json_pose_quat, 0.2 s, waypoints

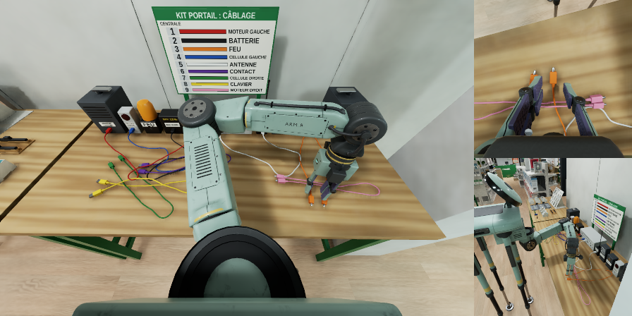R 475 -252 53, -9 2 -100, 23 97 0, 38. Base. Head 0 50. Camera 232 0 504, 64 0 -77, 0 -100 0
{"arm": {"position": [0.475, -0.252, 0.053], "rotation": [0.044, -0.117, -0.992, -0.004], "gripper": 0.038}, "base": [0.000, 0.000, 0.000], "head": [0.001, 0.878]}

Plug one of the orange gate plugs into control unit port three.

{"arm": {"position": [0.476, -0.252, 0.035], "rotation": [0.044, -0.117, -0.992, -0.005], "gripper": 0.023}}
